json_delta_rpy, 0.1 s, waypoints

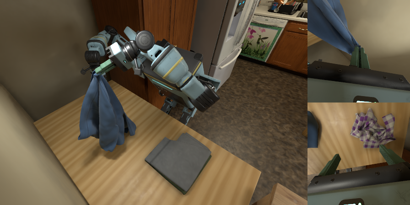R 420 -346 1011, 0 0 -100, 0 -100 0, 110. L 575 1 1330, 75 -50 -42, 55 13 83, 3. Base. Camera 818 499 1644, -54 -49 -69, -66 75 -2

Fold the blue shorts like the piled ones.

{"right": {"position": {"x": -0.1, "y": 0.1, "z": 0.1}}, "left": {"position": {"x": -4.4, "y": 3.1, "z": 44.9}, "rotation": {"roll": -7.8, "pitch": -2.3, "yaw": 2.9}, "grip": 0.00}, "base": {"forward": -0.3, "left": 0.0, "turn_left": 0.0}}
